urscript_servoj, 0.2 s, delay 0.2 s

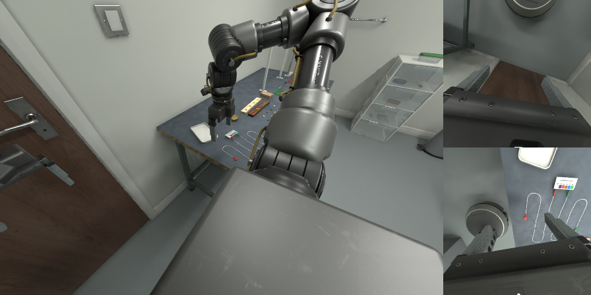R joints 0 121 3 131 -70 25 136, 320 -490 164, 0 0 -100, 0 -100 0, 110. L joints 139 -12 -138 86 -31 51 -166, 527 -9 208, 0 0 -100, 0 100 0, 110. Torso joints 580. Camera 90 -72 521, 35 -63 -69, -87 -48 0
servoj([-0.0076, 2.1114, 0.0565, 2.2873, -1.2270, 0.4280, 2.3810]) # right
rq_move(0) # right
servoj([2.4225, -0.2015, -2.4148, 1.4996, -0.5438, 0.8906, -2.8969]) # left
rq_move(0) # left
set_torso([0.580])

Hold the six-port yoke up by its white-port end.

servoj([0.0039, 2.1234, 0.0580, 2.2806, -1.2296, 0.4476, 2.3751]) # right
servoj([2.4338, -0.1991, -2.4144, 1.4944, -0.5455, 0.9062, -2.9008]) # left
set_torso([0.558])
